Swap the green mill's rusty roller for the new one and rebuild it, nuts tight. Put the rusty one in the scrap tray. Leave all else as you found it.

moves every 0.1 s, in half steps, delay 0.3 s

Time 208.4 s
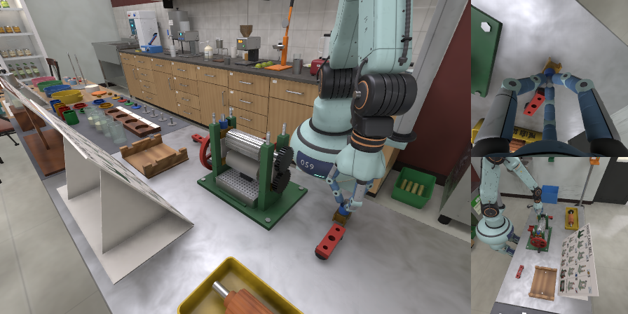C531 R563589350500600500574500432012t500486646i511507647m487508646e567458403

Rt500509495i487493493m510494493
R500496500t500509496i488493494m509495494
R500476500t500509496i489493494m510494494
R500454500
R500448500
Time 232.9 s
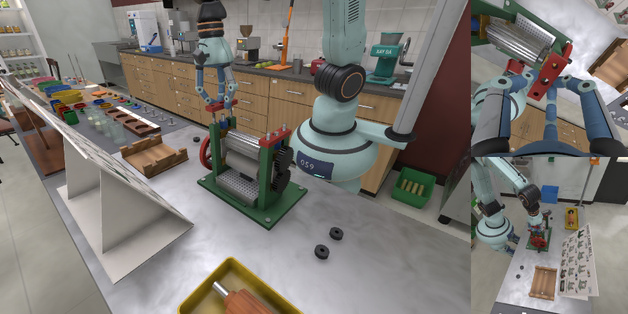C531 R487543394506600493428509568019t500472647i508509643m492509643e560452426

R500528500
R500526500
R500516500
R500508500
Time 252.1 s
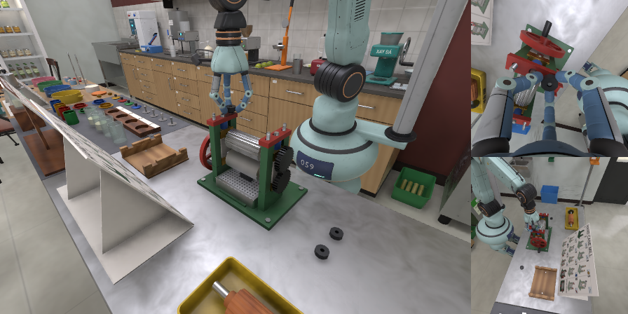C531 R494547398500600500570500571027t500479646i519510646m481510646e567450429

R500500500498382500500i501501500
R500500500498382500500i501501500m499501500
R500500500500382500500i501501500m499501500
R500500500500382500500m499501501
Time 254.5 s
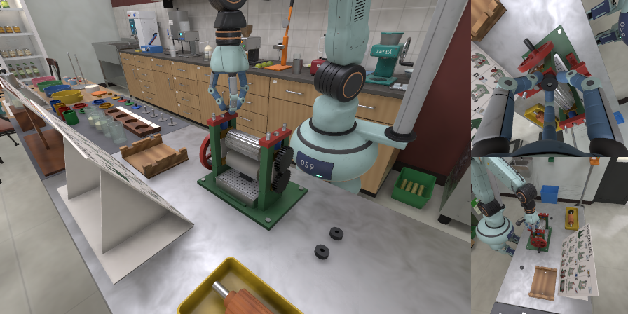C531 R494547398500600500596500471026t500480647i518511647m482510647e567450429

R500500500500550500500i487492493m514492492
R500500500500596500500t500511495
R500500500500614500500i487494494
R500500500500620500500
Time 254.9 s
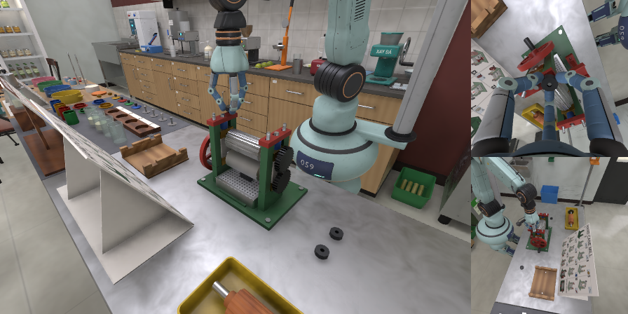C531 R494547398500600500596500471023t500481646i517510646m483510646e567450429

R500500500500620500500
R500498500500618500500
R500500500502618500500
R500500500502618500500
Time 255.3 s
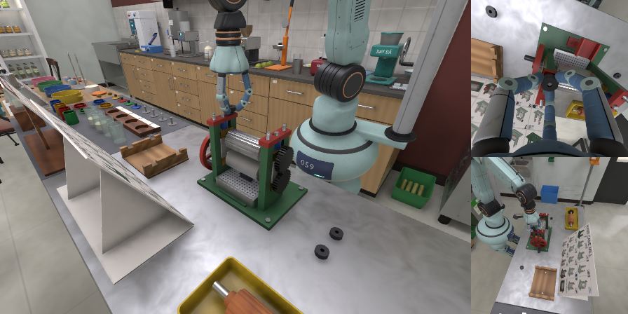C531 R494547398500600500545500411022t500481646i518509646m484510646e567450429

R500498500500618500500
R500500500500620500500
R500500500500618500500i486495494m512490493
R500498500500620500500
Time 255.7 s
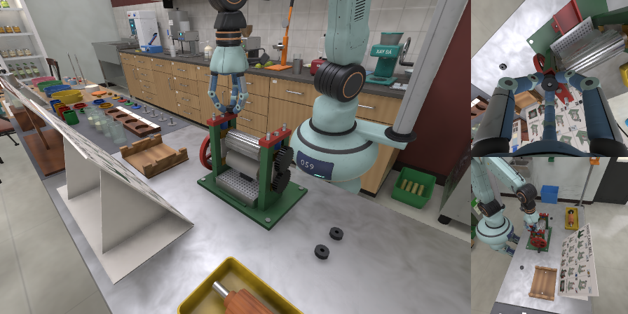C531 R494547398500600501459500409022t500481646i518509646m484510646e567450429

R500500500500618500500
R500500500500620500500
R500498500502618500500
R500500500502618500500
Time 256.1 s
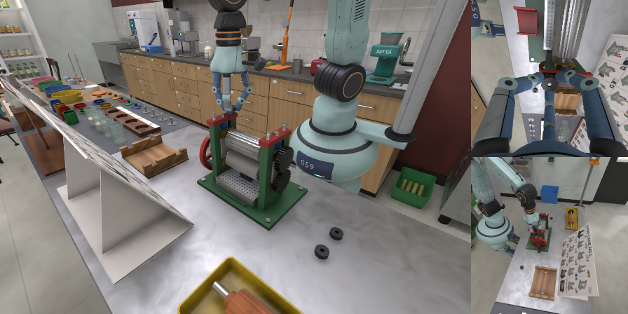C531 R494547398500600500403500475022t500481646i517509646m484510646e567450429

R500500500500618502500
R500498502500616502500
R500500502500616500500
R500500500500620500500
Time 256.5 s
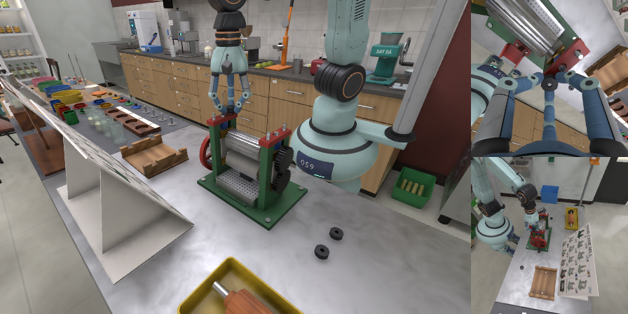C531 R494547397500600500421500561022t500481646i517510646m483509646e567450429

R500498500502618500500
R500500500502618500500t500508497i490496496m510493495
R500500500500618500500t500503499i497499499m503498499
R502498500500604500500t500499500i501500500m499500500
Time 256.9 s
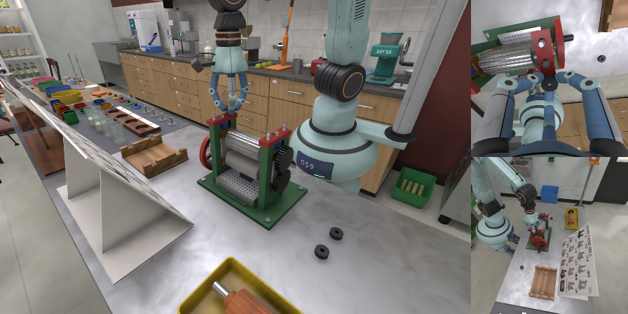C531 R494547397500600500498500600022t500481646i517510646m483509646e567450429

R500500500500520500500t500497500i503501500m497501500
R500500500500430500500t500496500i503502500m496502500
R500500500500390500500
R500500500500380500500
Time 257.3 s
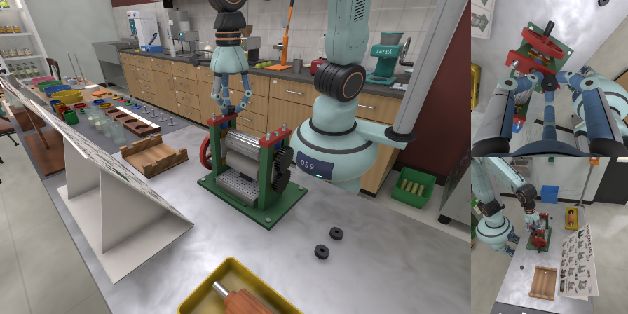C531 R494547398500600500573500568025t500480647i518510646m482510647e567450429

R500500500500382500500t500498500
R500500500500382500500i501501500
R500500500498380500500
R500500500498382498500
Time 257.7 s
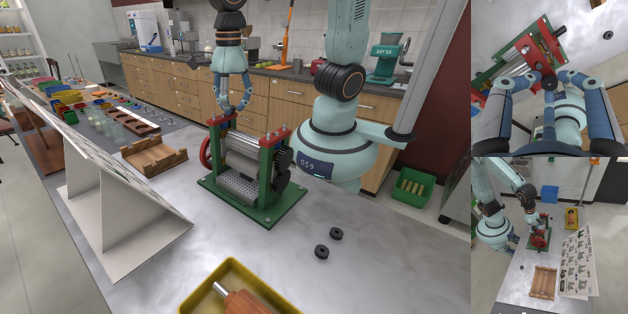C531 R494547398499600500514500599032t500476647i521511646m479512647e567450429

R500500500500382500500
R500500500500382500500
R500500500500382500500m499501500
R500500500500384500500
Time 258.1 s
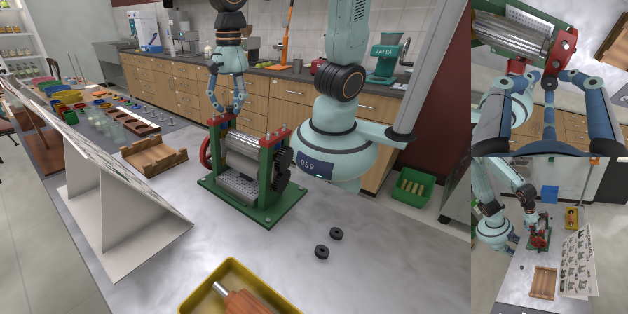C531 R494547398500600500431500572034t500475647i522512646m478512647e567450429

R500500500500382498500
R500500500500382498500
R500500500500380500500
R500500500498382500500
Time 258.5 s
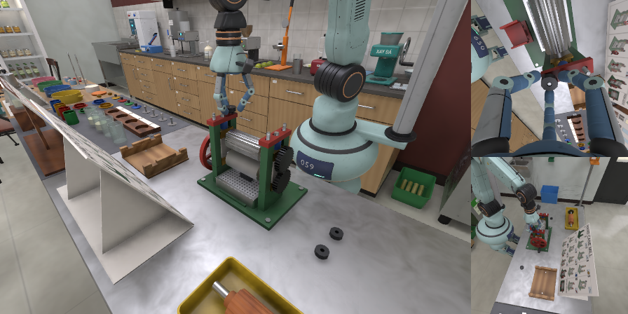C531 R494547398499600500400499491034t500475647i521512646m478513647e568450429

R500500500498384500500
R500500500500382500500
R500500500500382500500
R500500500500382500500
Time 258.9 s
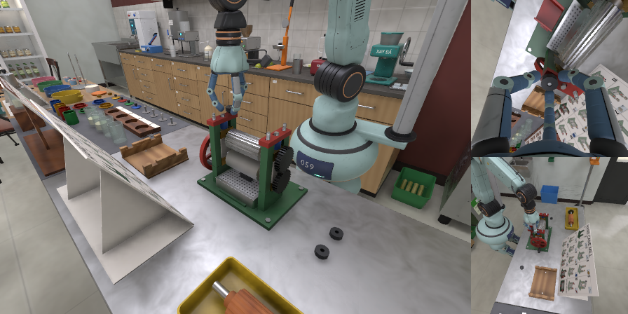C531 R494547398500600500445500417035t500475647i521512646m478513647e567450429

R500500500500382500500m501501500
R500500498500382500500t500505500i496498500m505499500
R500500498500380500500m504498500
R500500500500388500500t500505500m504497500
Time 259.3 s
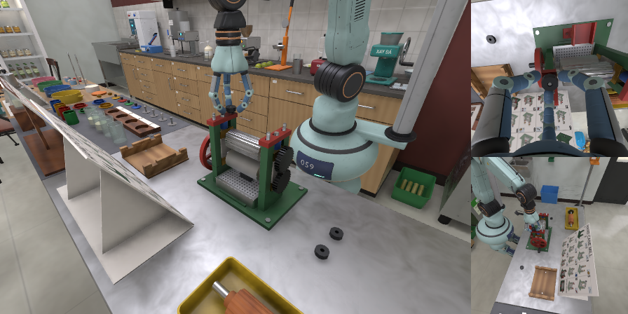C531 R494547398500600500531500405034t500475647i521512646m478512646e567450429

R500500500500432500500t500499500i496498500m504497500
R500500500500476500500t500499500i496498500m501500500
Rt500504498i496497498m505498497
Rt500509497i491494495m510495495
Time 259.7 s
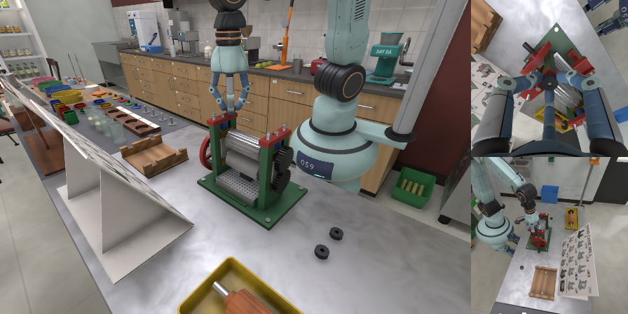C531 R494547397500600500593500463026t500479647i518511646m481510647e567450429

R500500500500510500500t500509497
R500500500500550500500
R500500500500594500500
R500500502500614500500i490495495m510494495
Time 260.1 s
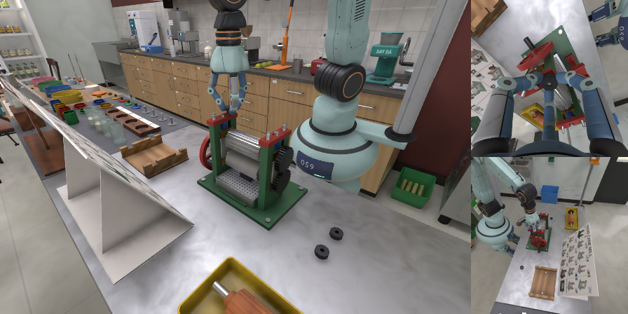C531 R494547397500600500596500473024t500480646i517511646m482509646e567450429

R500500502500618500500t500509496i489494494m511493494
R500500500502618500500i488493494m512492494
R500500500502620500500t500510495i487493493m513492493
R500498500500620500500t500510496
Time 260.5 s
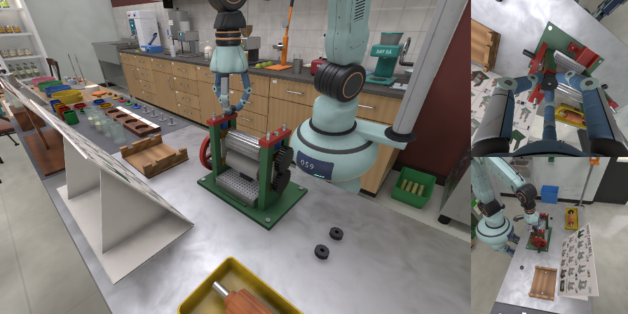C531 R494547397500600500564500423023t500481646i517510646m483510646e567450429

R500498500500620500500
R500500500500620500500
R500500500500620500500
R500498500500620500500
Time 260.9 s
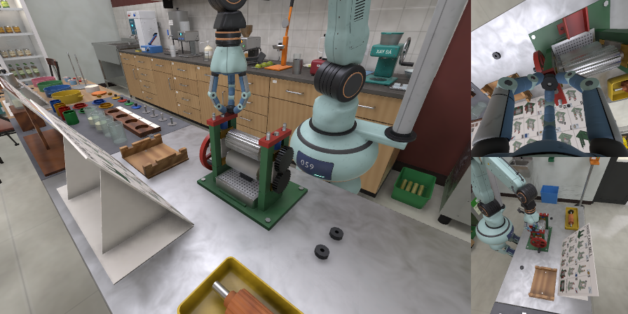C531 R494547398500600500481500402023t500481646i516510646m483510646e567450429

R500498500500620500500
R500500500500618500500
R500500500502620500500
R500498498502618500500
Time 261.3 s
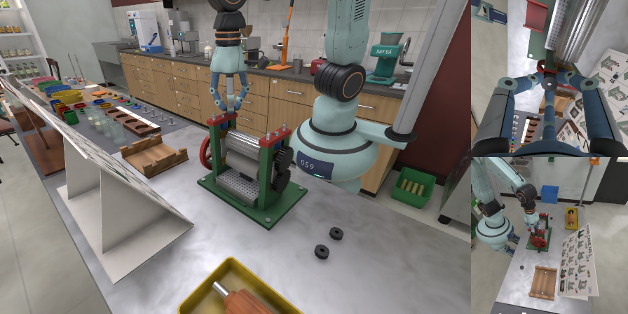C531 R494547398500600500411500455023t500481646i516510646m483510646e567450429

R500498498500618502500
R500500500500620502500
R500500500500618500500i488494494
R500498500502616500500
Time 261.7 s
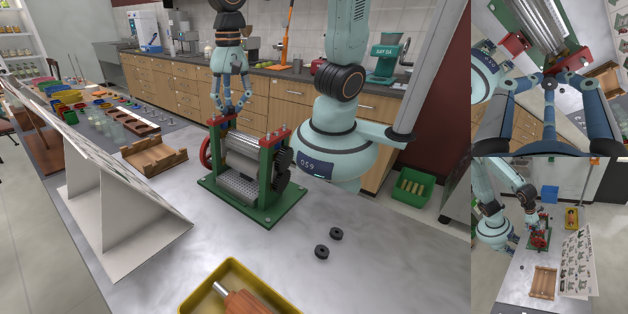C531 R494547398500600500409500541023t500481646i516510646m483510646e567450428

R500498500502618500500
R500500500500620500500
R500498500500620500500t500508497i491495496m509494496
R500498500502620500500t500503499i497498499m503498499
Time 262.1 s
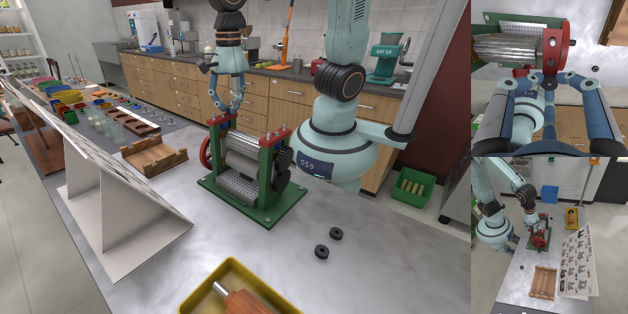C531 R494547398500600500475500597023t500481646i516511646m483510646e567450429

R500500500502610500500t500499500i501501500m499501500
R500500500500568500500t500497500i503502500m497501500
R500500500500524500500t500496500i503502500m497502500
hold
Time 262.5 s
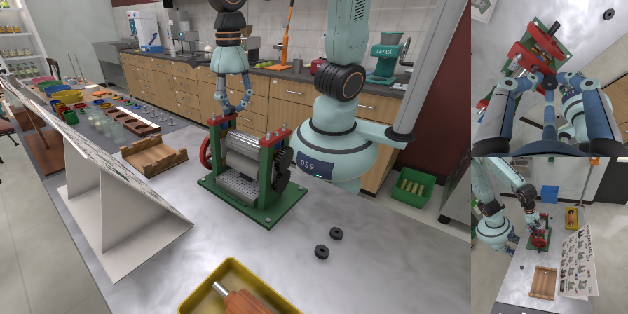C531 R494547397500600500561500580023t500481646i517511646m483510646e567450429

R500500500t500497500
R500500500500492500500
R500500500500452500500
R500500500500408500500t500498500
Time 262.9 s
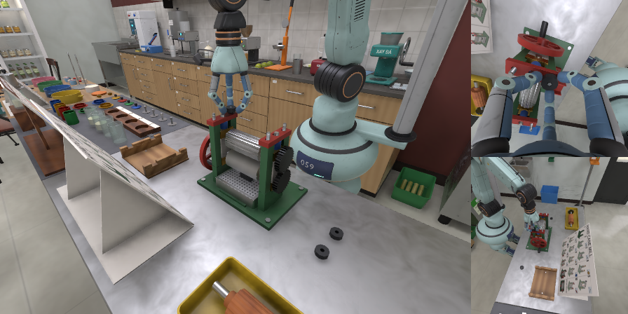C531 R494547397500600500582500557030t500478646i520513646m480512647e567450429

R500500500500388500500t500498500
R500500500500386500500
R500500500498386500500m499500500
R500500500498386500500i501500500
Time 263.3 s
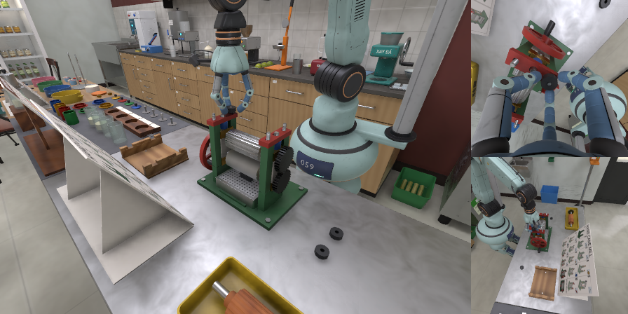C531 R494547398500600500556500583032t500476646i520513646m479512647e567450429

R500500500500386500500
R500500500500386500500
R498500500500384500500i501500500
R498500500500386500500
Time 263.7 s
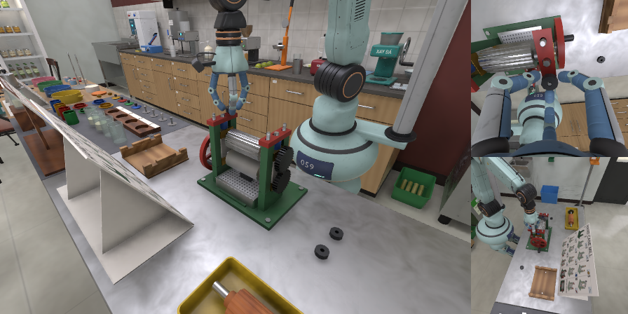C531 R494547398500600500474500596034t500475646i520513646m479512647e568450429

R500500500500386498500
R500500500500384498500
R500500500498384500500
R500500500498386500500
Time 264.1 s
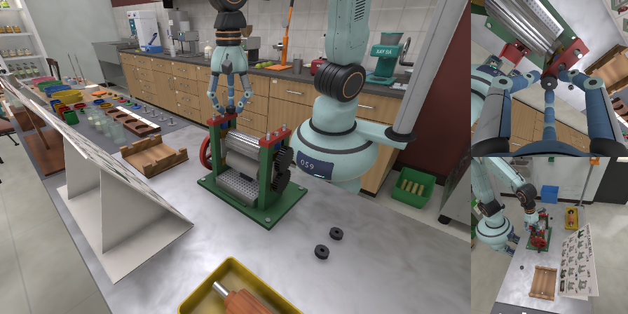C531 R494547398499600500410499543034t500475646i521513646m478512647e567450429

R500500500500384500500
R500500500500386500500
R500500500500384500500
R500500500500386500500
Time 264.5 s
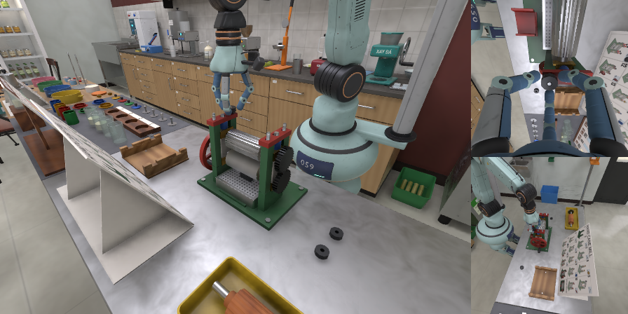C531 R494547398500600500409499458034t500475646i521513646m478512647e567450429

R500500500500386500500
R500500500500386500500
R500500500500384500500
R500500500500384500500
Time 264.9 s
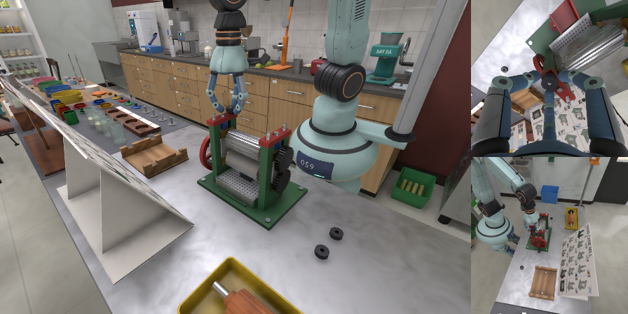C531 R494547398500600500474500403034t500475646i522513646m478512647e567450429

R500500500500384500500m499501500
R500500500500384500500t500504500i496498500m504498500
R500500500500386500500
R500500500500394500500i496497500
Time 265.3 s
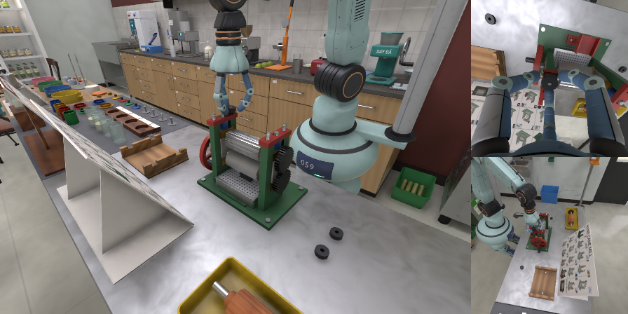C531 R494547398500600500557500418034t500475646i522513646m479512647e567450429

R500500500500434500500t500504500i496497500m504497500
Ri499499500m501500500
R500500500t500504501i501500500
Rt500503499i494496497m507497497
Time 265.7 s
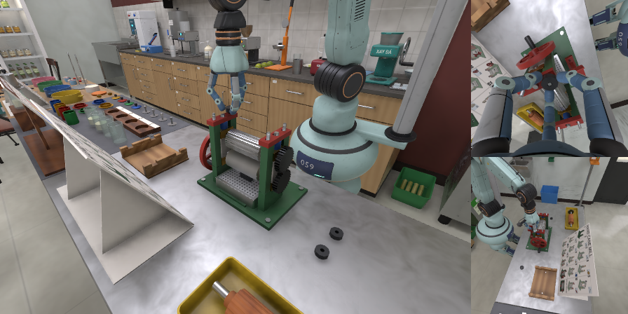C531 R494547398500600500599500488027t500478646i518511646m481511647e567450429

R500500500500508500500t500511494i483490491m518490490
R500500500500548500500t500518490i475484484m526485484
R500500500500592500500t500519489i474484483m527484482
R500500500500610500500m525484483
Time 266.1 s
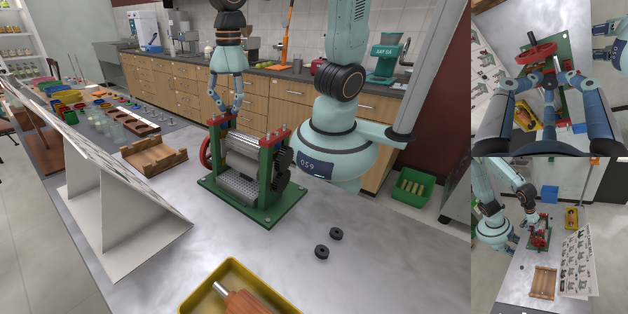C531 R494547398499600500600501498025t500481647i518511647m482510647e567450429

R500498500500616500500
R500498500500616500500t500519490
R500498500500616500500
R500498502502616500500
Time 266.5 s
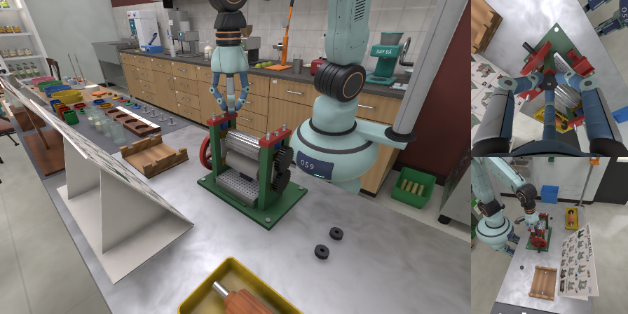C531 R494547397500600500583500445021t500481646i516510646m484510646e567450429

R500498502502616500500
R500498500500614500500
R500498500500614500500
R500498500500616500500
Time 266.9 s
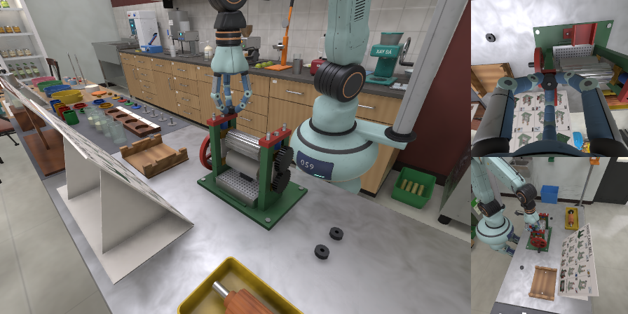C531 R494547397500600500511500401021t500481646i516510646m484510646e567450429

R500498500500614500500
R500498500500616500500
R500498500502616500500
R500498500502614500500i475486484m524484484
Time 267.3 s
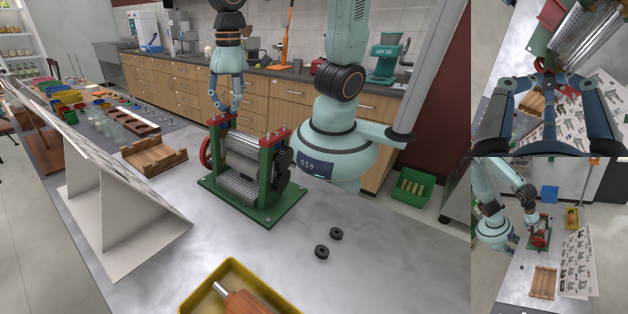C531 R494547397500600500432500427021t500481646i516509646m484509646e567450429

R502498500500616500500
R502498500500616500500
R500498500500614500500
R500498500500616500500
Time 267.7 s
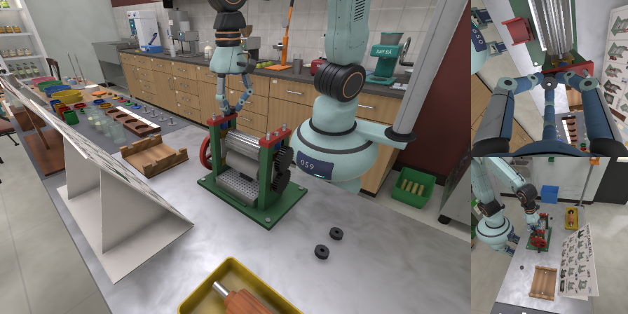C531 R494547398500600500400500505021t500481646i516510646m484509646e567450429

R500498500502616500500
R500498500502616500500
R500498500500614502500
R500498500500616502500m524483484
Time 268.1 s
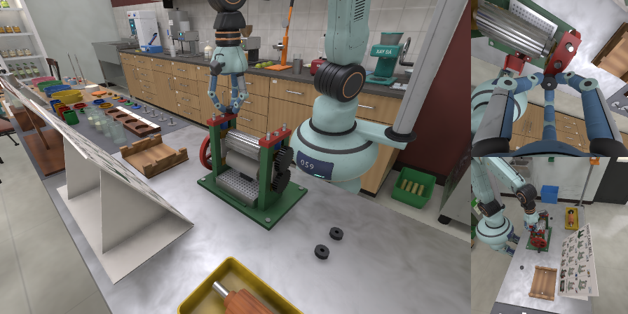C531 R494547398500600500439500580021t500481646i515510646m484509646e567450429

R500498498500616500500
R498498500500616500500m521480484
R498498500502606500500i471490483
R498500502502568500500i469493483m518479485
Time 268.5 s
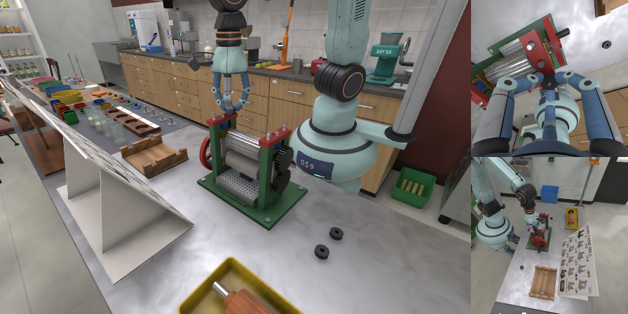C531 R494547398499600500522500598021t500481646i517508646m485511646e568450429

Rt500520489i469497483m518477484
R500498500i470500484m517474484
Ri469501484
Ri469502484m516473484
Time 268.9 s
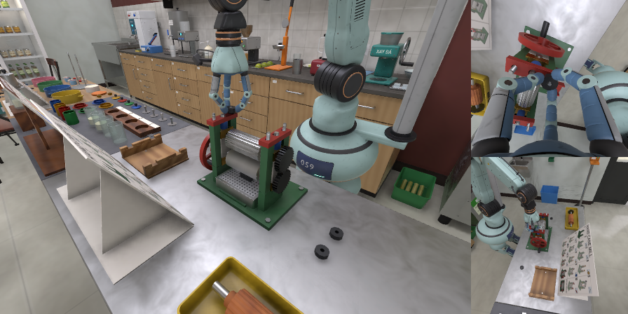C531 R494547397500600500581500559021t500482645i518501646m487513646e567450429

Rt501519490i468503484m516472483
R500498500500502500500
Rt501519490i468504484m516470483
R502496498
Rt501519490i468505484m516469482
Rt501519490i467506484
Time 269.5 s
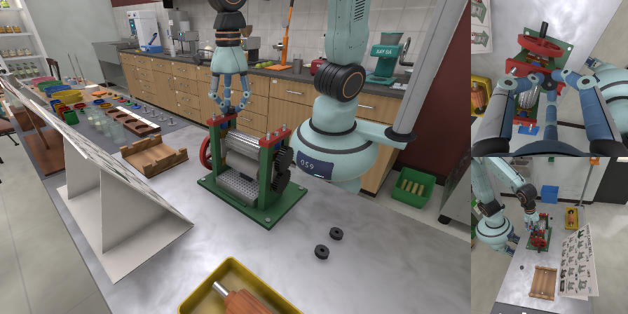C531 R494547398500600500581500558020t500482645i517502646m486513646e567450429

hold
Rt501510495i483499492m510484492
R502496498t500500499i500499500m501501500
Rt500498500i502500500m500502500
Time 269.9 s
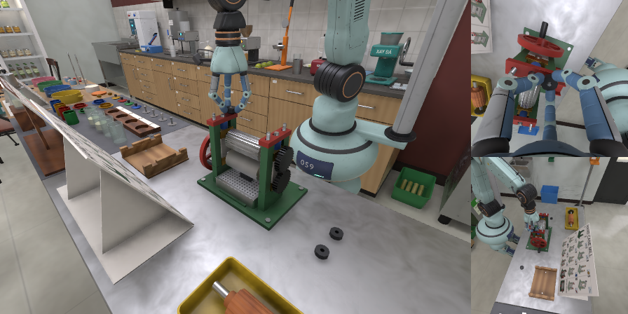C531 R494547398500600500581500558020t500482645i517504646m484511646e567450429

Rt500496500i503502500m497503500
Rt500494500i505506499m494502499
R500498500t500494501i505507500m494501500
Rt500497501i502508500m496500500
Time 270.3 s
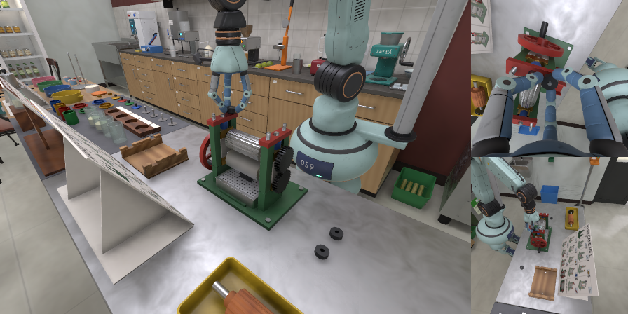C531 R494547397500600500582500558025t500480645i520503646m483513647e567450429

R500488500500498500500i500505501
R500468502500492500500
R492460515500474500500t500499500i500502500m498500500
R480468536500452500500
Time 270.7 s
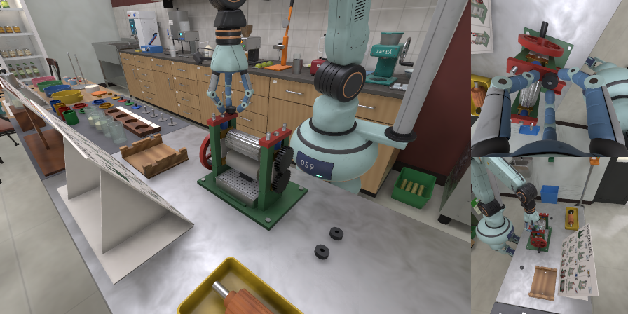C531 R494546397500600500582500558036t500474646i524511646m478514646e568450429

R462482562500432500500m499500500
R448494584500418500500t500499500
R442498598500410500500
R439500604500406500500
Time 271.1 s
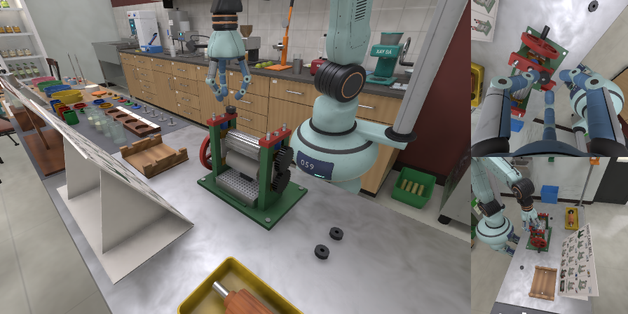C531 R491539403499600500564500577038t500473646i523513646m476514647e569449430

R440504602500404500500
R442510596500404500500
R447522588502400502500
R457542571502400502500
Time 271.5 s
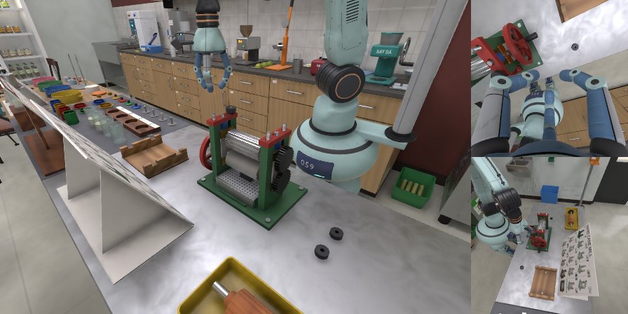C531 R479538424500600499501501600039t500473646i523514646m476514647e563451430

R470568553502400502500
R482592532500398500500
R492606513500400500500
R496612503500404502500
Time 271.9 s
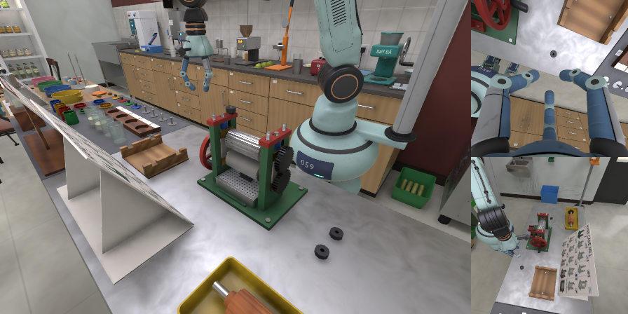C531 R468545442500600499433500574039t500472646i524514646m476514647e551454432

R500614500500408502500
R502610498500412502500
R500594498500424502500
R500564500500446502500
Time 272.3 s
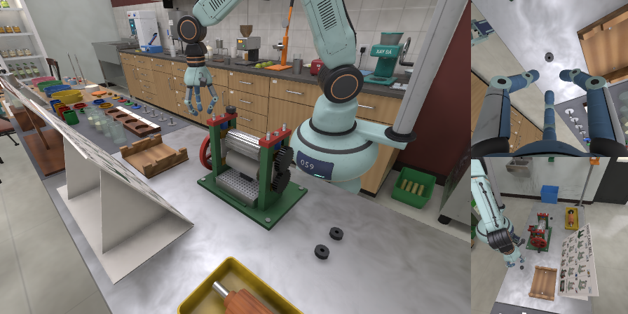C531 R466568445500600500400501510039t500472646i524514646m476514647e540459434

R502538500500468502500
R502516500
R500504500500498500500
hold
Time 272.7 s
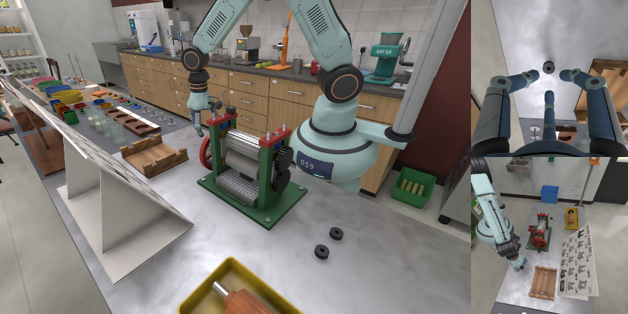C531 R466586445500600500408500461039t500472646i524514646m476514647e530465434

hold
hold
R502516500
R502534500
R502540500
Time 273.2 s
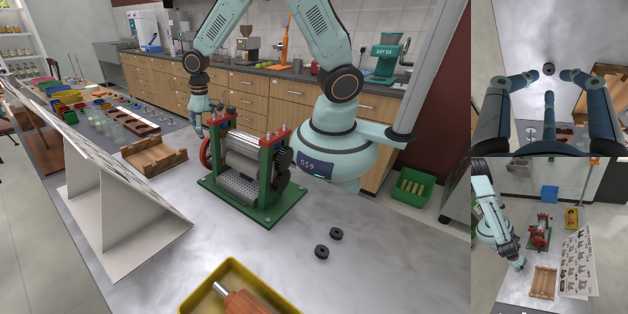C531 R466587445500600500409500459039t500472646i524514646m476514647e529466434

R502538500t500504500i497498500m504498500
R502536500
R500530500t500504500i497498500m504498500
R500516500t500504500i496498500m504497500
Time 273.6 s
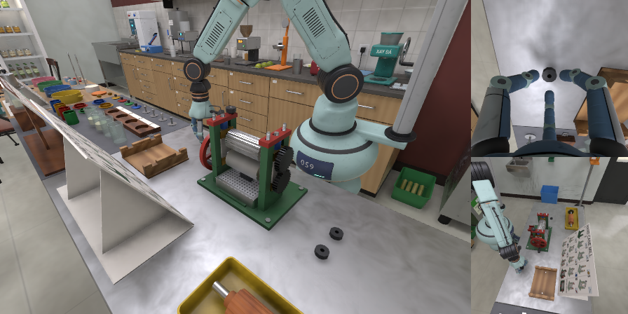C531 R467594445500600500409500459039t500473646i523514646m476514647e525468434

R500506500t500504500m504497500
Rt500504500i496498500m504497500
Rt500504500i496498500m505498500
Rt500501499i498499499m503499498
